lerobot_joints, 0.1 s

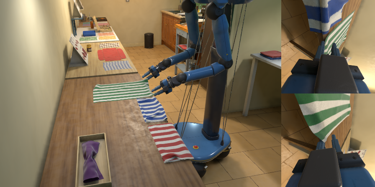R joints -18 -23 103 -36 -27 -48, 458 -155 827, 85 0 -52, 52 0 85, 26. L joints -4 -25 104 31 -25 53, 449 141 827, 81 -27 -52, 49 -18 86, 26. Torso joints 720. Base. Camera 846 1639 1540, -18 -89 -42, -98 20 -2
{"right_j1.pos": -18.0, "right_j2.pos": -23.3, "right_j3.pos": 103.1, "right_j4.pos": -35.7, "right_j5.pos": -27.1, "right_j6.pos": -47.8, "right_grip.pos": 27, "left_j1.pos": -4.1, "left_j2.pos": -24.5, "left_j3.pos": 103.8, "left_j4.pos": 31.1, "left_j5.pos": -24.5, "left_j6.pos": 52.9, "left_grip.pos": 28, "t1.pos": 720.0, "forward.pos": 0.0, "left.pos": 0.0, "turn_left.pos": 0.0}

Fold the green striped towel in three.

{"right_j1.pos": -19.9, "right_j2.pos": -26.5, "right_j3.pos": 105.3, "right_j4.pos": -39.5, "right_j5.pos": -27.4, "right_j6.pos": -43.1, "right_grip.pos": 27, "left_j1.pos": -3.3, "left_j2.pos": -27.4, "left_j3.pos": 105.8, "left_j4.pos": 33.5, "left_j5.pos": -24.1, "left_j6.pos": 50.0, "left_grip.pos": 27, "t1.pos": 720.0, "forward.pos": 0.1, "left.pos": 0.0, "turn_left.pos": 0.0}
